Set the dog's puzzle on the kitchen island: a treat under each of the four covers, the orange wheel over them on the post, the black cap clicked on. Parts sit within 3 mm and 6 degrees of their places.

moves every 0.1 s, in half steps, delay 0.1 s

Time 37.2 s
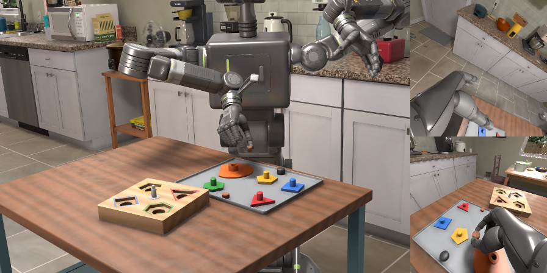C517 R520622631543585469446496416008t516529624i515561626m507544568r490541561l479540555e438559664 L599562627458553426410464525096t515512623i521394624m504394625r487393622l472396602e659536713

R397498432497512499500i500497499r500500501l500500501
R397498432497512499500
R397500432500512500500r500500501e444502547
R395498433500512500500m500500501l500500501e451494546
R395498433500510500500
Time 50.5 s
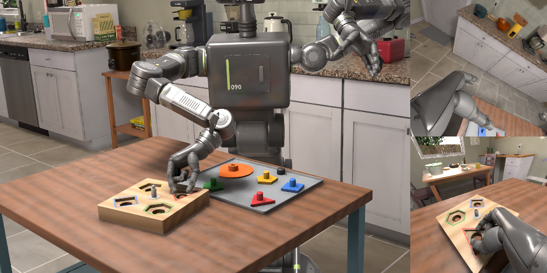C517 R474635586492577436400496508013t516527624i516565625m506544572r490540564l478539558e447573659 L599562626458553426410464525096t515512623i521394624m504394625r487393622l472396602e659536713

hold
Rm500500501
Ri500501500
hold
Ri500502500
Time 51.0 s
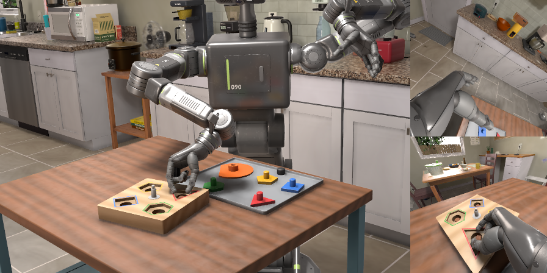C517 R474635586492577436400496508012t515527624i515565625m506543574r490540566l478539559e446574659 L599562626458553426410464525096t515512623i521394624m504394625r487393622l472396602e659536713

hold
R498490501
R499478503i499502501
R505464511
R516454521i500499500
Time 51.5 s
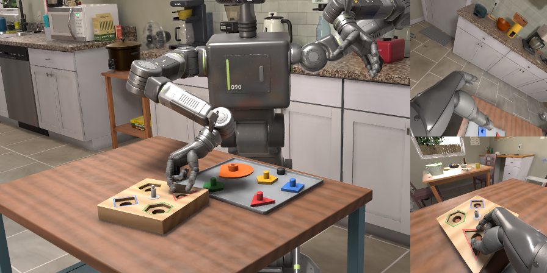C517 R474633586492577436400496508013t515527624i515567626m506544574r490540566l478539559e446573660 L599562626458553426410464525096t515512623i521394624m504394625r487393622l472396602e659536713

R526456534
R534460542
R533474540
R525480531e510480498
R513488518e508480499
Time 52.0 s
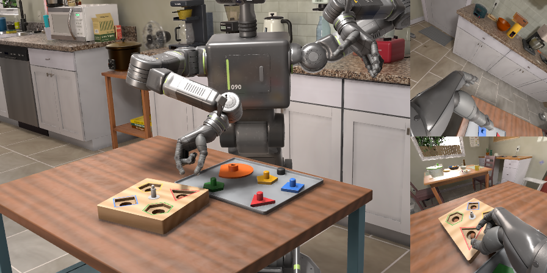C517 R481624594492577436400496508012t515527624i515566625m506544574r490540566l478539559e446568660 L599562627458553426410464525096t515512623i521394624m504394625r487393622l472396602e659536713

R504494509
hold
hold
hold
Rt506503500i500504501m500500502
Rt530515497i499525500m499500516r500497507l501499502
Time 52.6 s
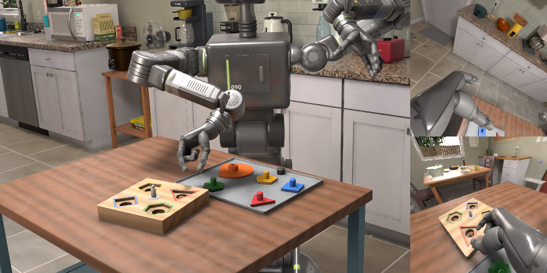C517 R482623595492577436400496508012t515527624i515566625m506544574r490540566l478539559e447565659 L599562626458553426410464525096t515512623i521394624m504394625r487393622l472396602e659536713

Rt547534484i501554490m497531547r498509536l499501519
Rt545551467i505563477m495584542r493553554l492526542
Rt518558457i511549474m498604511r493597529l482569534
Rt494546464i509525482m501575485r494594495l482581504
Rt487526480i506508493r499547485l487550490
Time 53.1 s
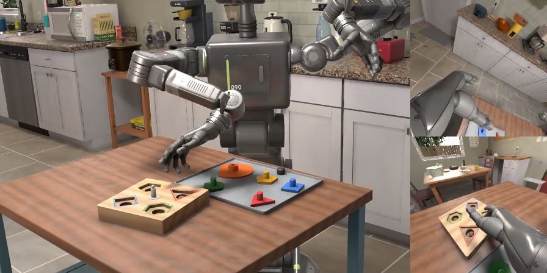C517 R482623595492577436400496508034t570586587i522636604m502634618r483610619l467584605e447565659 L599562626458553426410464525096t515512623i521394624m504394625r487393622l472396602e659536713

Rt491509494i501497504m501509492r500511492
Rt497493505i494473520m500481512r501490507l499501499
Rt494478512i491442527m500426514r503450515l502480511
Rt484464512i493421519m501399481r506412491l512439504
Rt471455501i498438505m502422453r506418461l517426476
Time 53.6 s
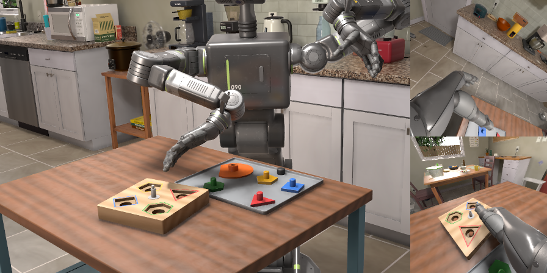C517 R482623595492577436400496508000t554589585i518600625m504599626r485605619l461604599e447565659 L599562626458553426410464525096t515512623i521394624m504394625r487393622l472396602e659536713

Rt473465494i501466498m502467455r503455448l513447459
Rt481478494i501489498l508483465
Rt490489496i500497499m501499494
Ri500498500m500500498r500500496l501500495
R496498500503498501500t497497499i500495499l500500498
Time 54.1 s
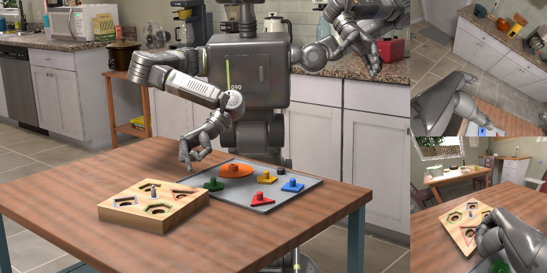C517 R482623595492577436400496508000t523546581i517552626m506543575r490540567l478539561e447565659 L599562626458553426410464525096t515512623i521394624m504394625r487393622l472396602e659536713

R493498494505494502500i500496499
R490496492512490501500
R489496490517486503500
R489496490522482505500
R488496488527478507500
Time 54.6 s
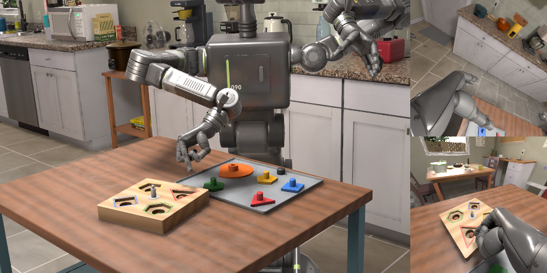C517 R481623594495582443400494500000t521544581i517548625m506543574r490540566l478539560e446564660 L599562626458553426410464525096t515512623i521394624m504394625r487393622l472396602e659536713

R487494486530478508500
R487494486530476508500
R489496485530476508500
R489498485532476508500
R489498485530476508500
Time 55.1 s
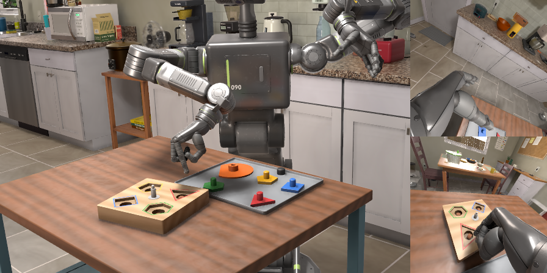C517 R478623591498593464403490479000t521544581i517548625m506543574r490540566l478539560e445561661 L599562626458553426410464525096t515512623i521394624m504394625r487393622l472396602e659536713

R490498487530474508500
R490500487530474508500
R490500487533476509500
R490504487533476509500
R491506489530476508500
